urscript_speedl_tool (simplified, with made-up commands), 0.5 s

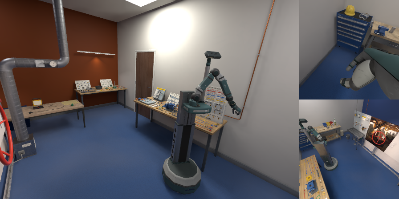R 1088 547 1423, 22 87 43, 67 19 -72, 14, tips 15 27 124, 16 67 126, 6 44 74. Base. Camera 1711, 2 28 96, 100 -5 0

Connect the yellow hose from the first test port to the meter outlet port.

speedl(in_tool([0.001, -0.001, 0.001, 0.00, 0.00, 0.00]), a=5)
rq_move(219)
set_thumb([0.000, 0.000, 0.000])
set_index([0.000, 0.000, 0.000])
set_middle([0.000, 0.000, 0.000])
set_base([0.124, 0.009, 0.312])
